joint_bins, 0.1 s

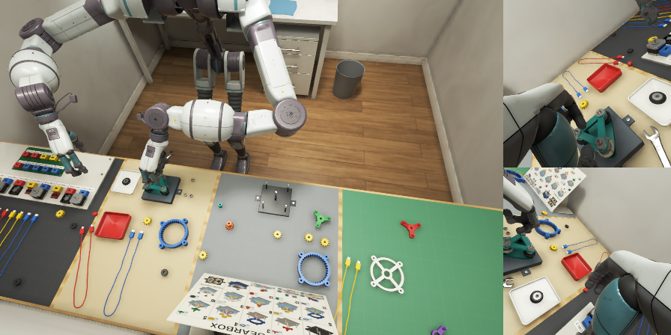R joints 60 70 -41 117 68 -60 12, 651 -333 173, -1 -1 -100, 88 47 -1, 84, tips 21 6 153, 30 110 154, 6 110 155. L joints 82 30 -79 118 30 -86 72, 627 -51 97, -1 0 -100, -98 18 1, 17, tips 24 -32 133, 26 -84 135, 9 -54 93. Torso joints 485. Base. Camera 1069 439 984, -51 -13 -85, -18 98 -4

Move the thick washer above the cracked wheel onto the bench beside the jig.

128 128 128 128 128 128 128 180 128 128 128 128 128 128 128 128 128 126 127 127 126 125 129 129 37 128 128 128 128 128 128 128 128 128 128 128 128 128
